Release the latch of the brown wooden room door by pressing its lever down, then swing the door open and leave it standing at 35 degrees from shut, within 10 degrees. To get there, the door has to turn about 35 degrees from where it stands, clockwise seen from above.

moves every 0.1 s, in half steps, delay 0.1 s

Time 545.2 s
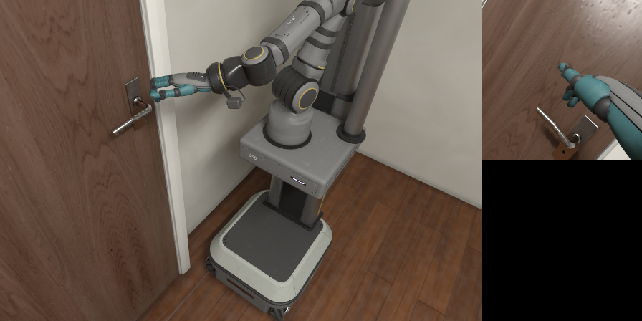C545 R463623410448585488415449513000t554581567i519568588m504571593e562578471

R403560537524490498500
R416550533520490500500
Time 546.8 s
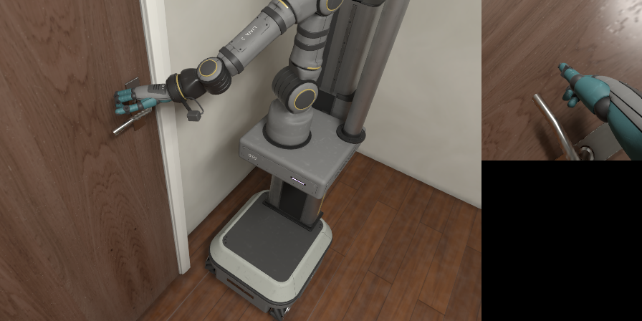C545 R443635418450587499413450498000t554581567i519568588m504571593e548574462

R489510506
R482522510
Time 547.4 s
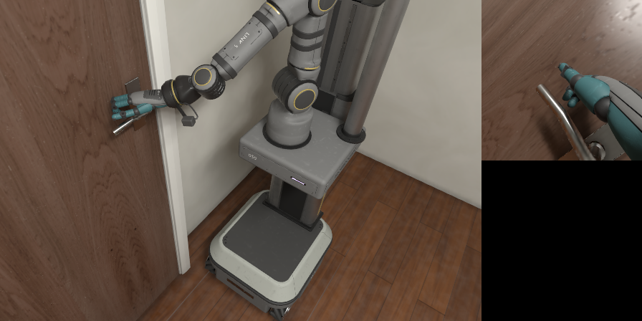C545 R439642420450587499413450498000t554581567i519568588m504571593e543574460

R504556499507502498500
R510550498515504495500
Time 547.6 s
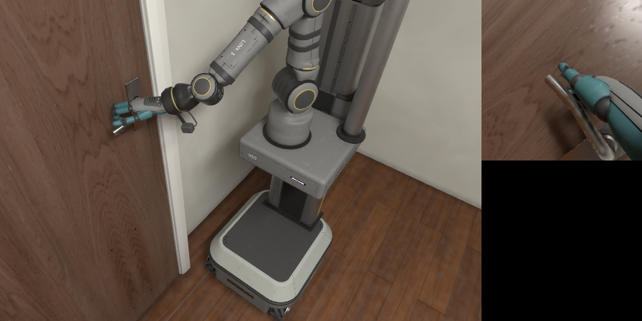C545 R439647420450587499413450498000t554581567i519568588m504571593e540574458

R511544503525506491500
R511540508534508488500t500499501
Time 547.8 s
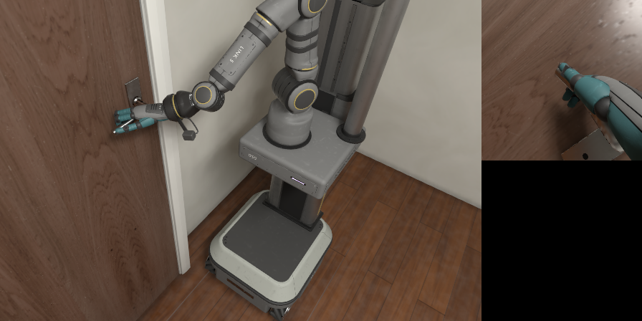C545 R440651420451587504413451496000t555581566i519568588m504571593e537575457

R510538513538510487500t500499501
R513536515538512487500
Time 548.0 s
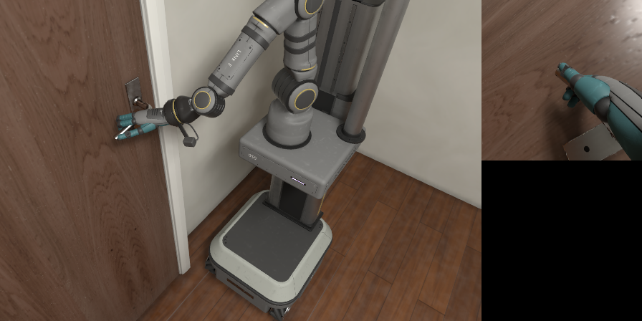C545 R441654421455588514411455494000t555580567i519568588m504571593e535575456

R514530517535510487500
R514526517532510487500t499500500i500499500
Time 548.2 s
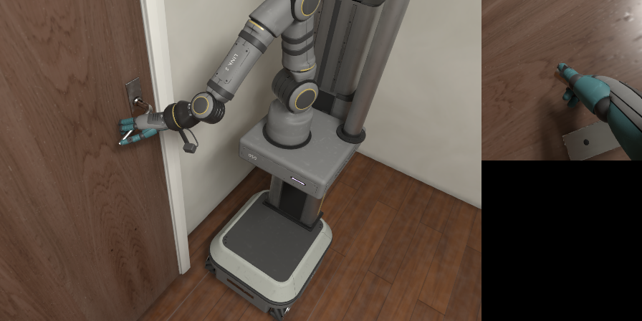C545 R442657423459587525409459492000t555580567i519568588m504571593e532575454

R513518512525508491500
R510514507517506494500i500498500
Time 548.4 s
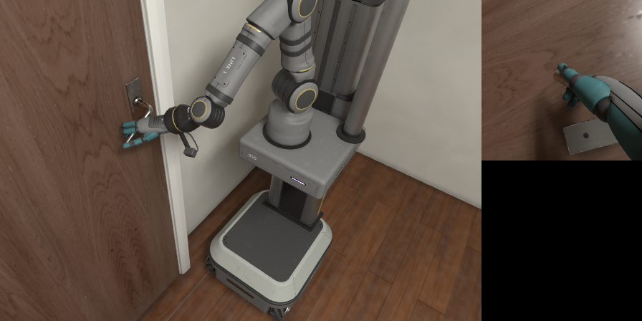C545 R444659425463586534407464491000t554580567i519568588m504571593e531576453

R511508500
R513504493504502499500
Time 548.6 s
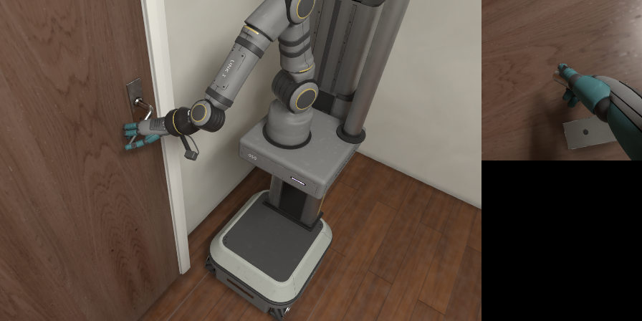C545 R445660425465585539407465491000t554580567i519568588m504571593e529576452

R520502485503504500500
R529502475500506500500
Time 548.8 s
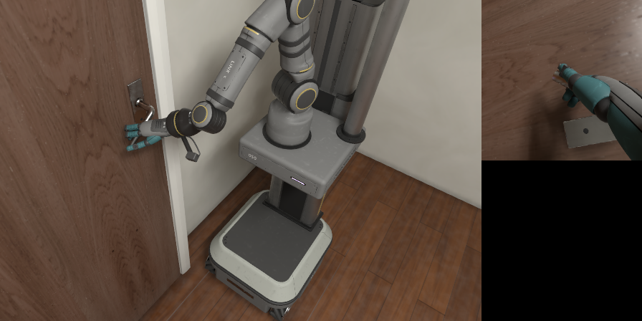C545 R446660424466585541406466492000t554580567i519567588m504571593e529576451

R536502465500506500500
R544500457499508501500
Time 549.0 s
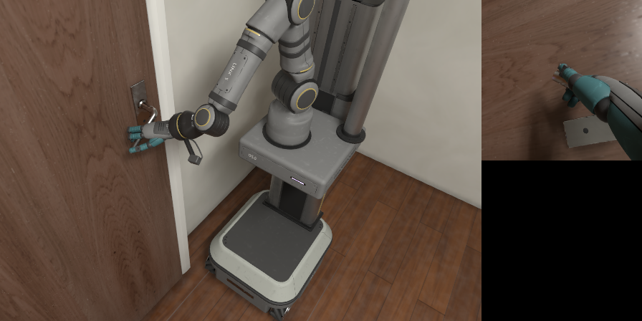C545 R449660422467585541406466494000t554580567i519567588m504571593e529576451

R550496445496508501500
R554492435492508503500
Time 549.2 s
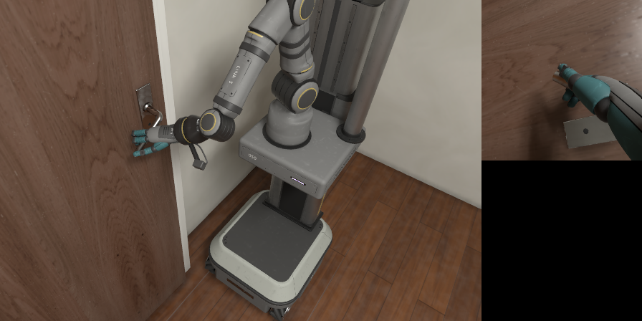C545 R452660419467585541406466495000t554580567i519567588m504571593e529577450

R555484425485508505500
R555480420479508505500
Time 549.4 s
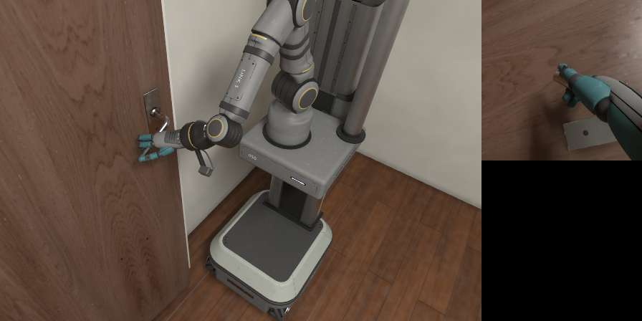C545 R457659413468586540406465499000t554580567i519567588m504571593e529577449

R554476416475508506500
R554476416472508509500
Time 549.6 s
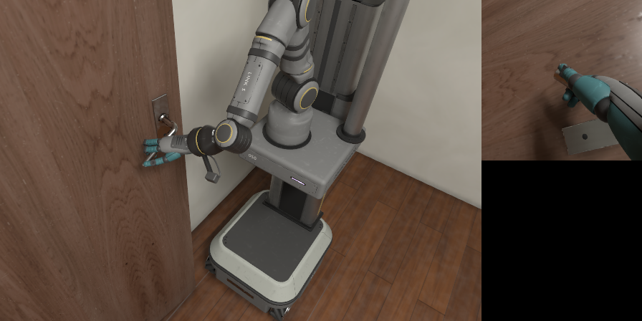C545 R462657404467588534407464505000t554580567i519567588m504571593e530577446

R554474416472506512500
R552474417471504516500
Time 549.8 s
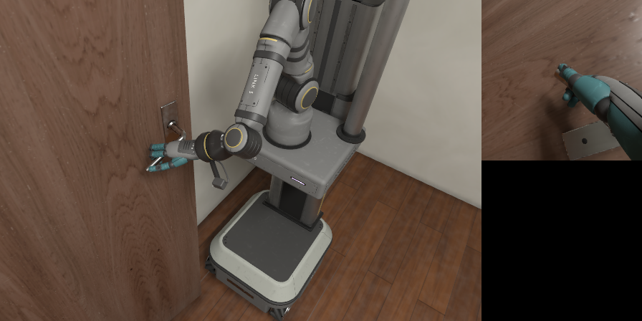C545 R466656399466589529408462509000t554580567i519567588m504571593e530577446

R551474416472502518500
R549476417473502516500
